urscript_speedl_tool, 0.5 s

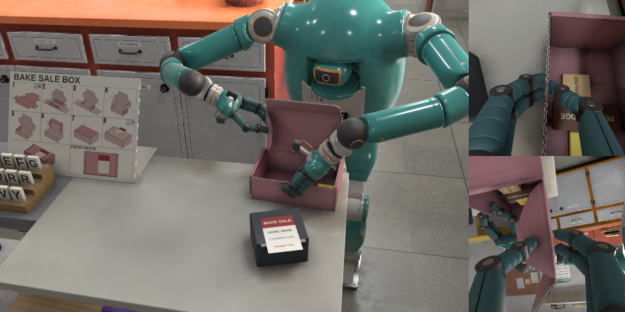R 54 677 1173, 86 44 -27, 36 -12 93, 24, tips 0 -23 145, 12 18 146, -12 19 146. L 107 782 1019, -59 79 19, 30 0 95, 0, tips 0 7 146, 12 -8 146, -12 -8 146. Base. Camera 1600, -3 55 83, 100 5 0

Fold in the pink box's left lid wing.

speedl(in_tool([0.032, 0.011, -0.066, 0.03, 0.00, -0.05]), a=5) # right
rq_move(117) # right
set_thumb([0.000, -0.019, -0.001]) # right
set_index([0.000, 0.024, 0.000]) # right
set_middle([0.000, 0.022, 0.001]) # right
speedl(in_tool([0.000, 0.000, 0.000, 0.00, 0.00, 0.00]), a=5) # left
rq_move(255) # left
set_thumb([0.000, 0.000, 0.000]) # left
set_index([0.000, 0.000, 0.000]) # left
set_middle([0.000, 0.000, 0.000]) # left
set_base([0.000, 0.000, 0.000])
